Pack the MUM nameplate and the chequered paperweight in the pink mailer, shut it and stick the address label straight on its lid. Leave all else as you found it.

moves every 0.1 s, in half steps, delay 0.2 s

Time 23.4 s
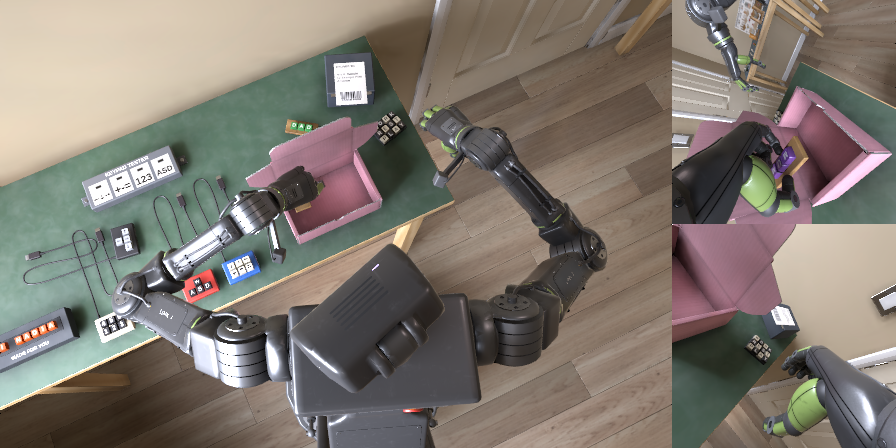C575 R557803382513598516436496577073t515503625i521591626m504591625r488592622l472593608e620785312 L481807354481588543408500461019t517477607i518431607m506456564r490457556l478458551e405788291

L519522502
L505506498t500498499i500503499
Lt500499499i500502500m500500501r500500501l501501501
Lm500500503r500501502l501501502
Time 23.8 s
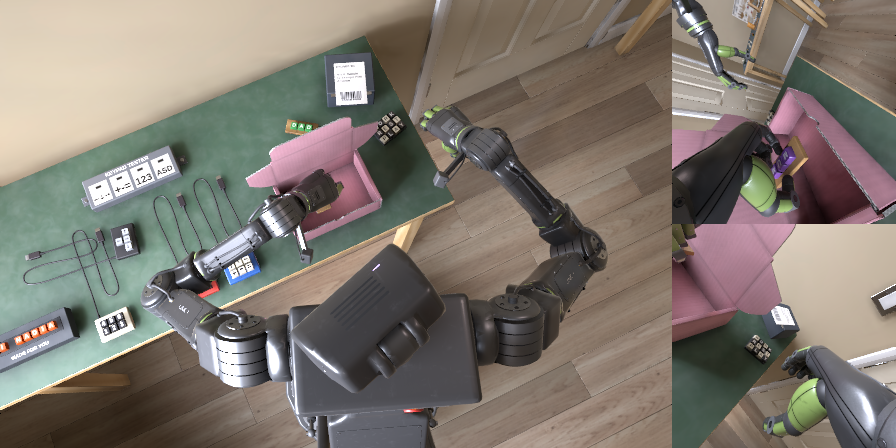C575 R557803382513598516436496577073t515503625i521591626m504591625r488592622l472593608e620785312 L486813355480588542409499458019t517477607i518431607m506456564r490457556l478458551e410793292

Lr500501503
Li500503499m500500503l500501502
L498498499
L497498501
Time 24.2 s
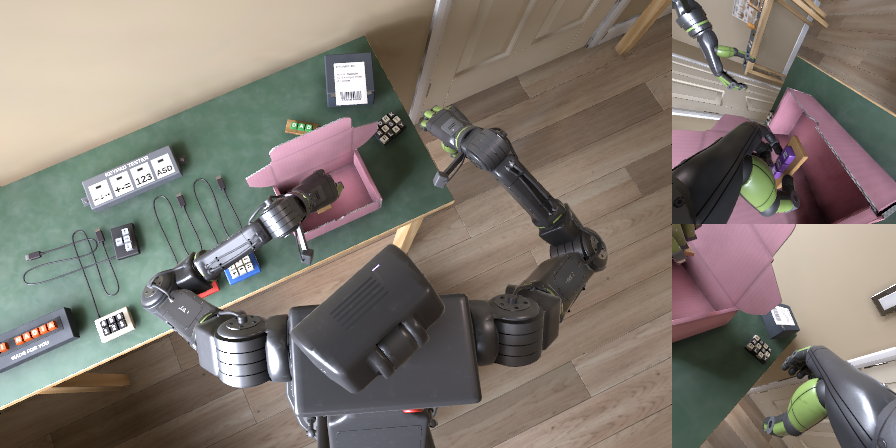C575 R557803382513598516436496577073t515503625i521591626m504591625r488592622l472593608e620785312 L486813355480588542409500458019t517477606i517430608m506456566r490458559l479459553e410793292

hold
hold
hold
L496520503
